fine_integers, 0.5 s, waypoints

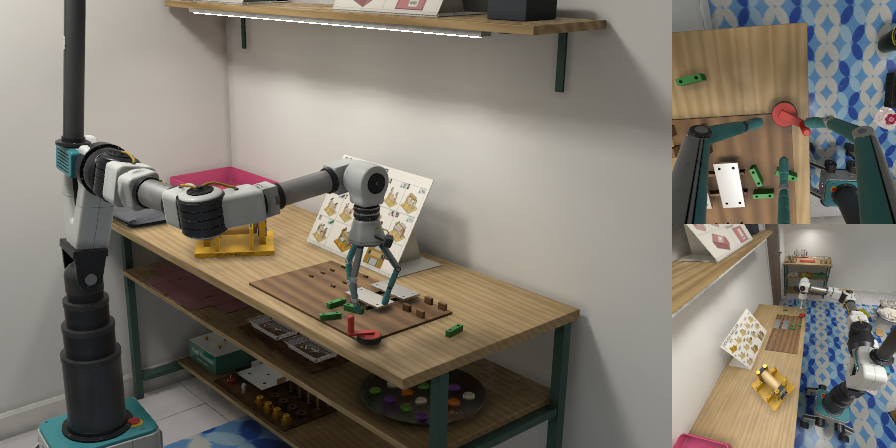R 463 -676 901, 0 1 -100, -88 47 1, 71, tips 0 -43 200, 37 21 199, -36 20 199. Base. Camera -590 -2209 1663, 51 81 -29, 84 -54 -1
46285,-67554,90140,-16103,26918,144,7137,0,-4256,19958,3652,2107,19920,-3613,2049,19895,0,0,0

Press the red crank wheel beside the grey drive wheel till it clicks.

46003,-69180,86650,-16115,26953,-9,7165,0,-4255,19961,3686,2072,19996,-3638,2062,19898,15,27,-1
